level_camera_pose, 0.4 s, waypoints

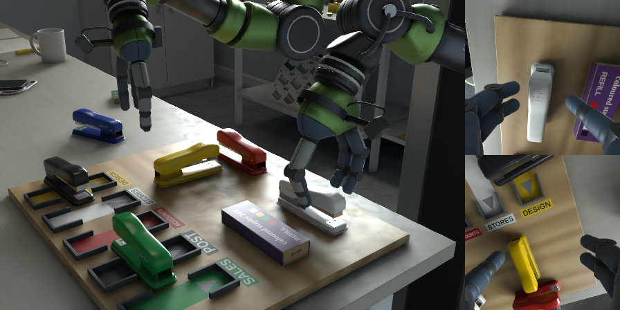R -156 287 837, 0 100 0, -36 0 93, 90, tips 0 -54 145, 12 52 147, -12 52 147. L 124 341 661, 2 100 5, -80 5 -60, 54, tips 0 36 145, 12 -35 146, -12 -35 146. Camera 1160, 0 40 92, 100 1 0
R461572459500600500464500593090t500500500i500500500m500500500 L531585415502600505420505440054t500500500i500500500m500500500

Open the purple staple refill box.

L514581408502600502419503441054i500501500
